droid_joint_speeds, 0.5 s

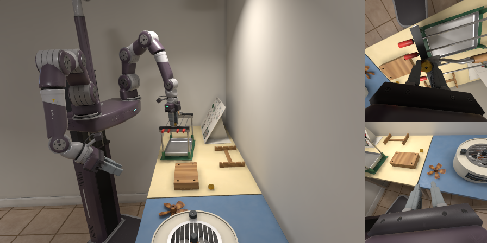R joints 64 23 56 90 -113 -54 -166, 330 -360 218, 58 50 -64, 65 -76 0, 26. L joints -6 9 41 111 -1 18 -7, 354 159 243, 1 1 -100, 24 97 1, 27. Torso joints 855. Base. Camera 836 -962 631, -34 89 -30, 94 34 -5

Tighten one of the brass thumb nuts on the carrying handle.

[0.00, 0.00, 0.00, 0.00, 0.00, 0.00, 0.00, 0.72, 0.01, 0.03, -0.05, 0.03, 0.01, -0.03, -2.08, 1.00, 0.000, 0.000, 0.000, 0.000]
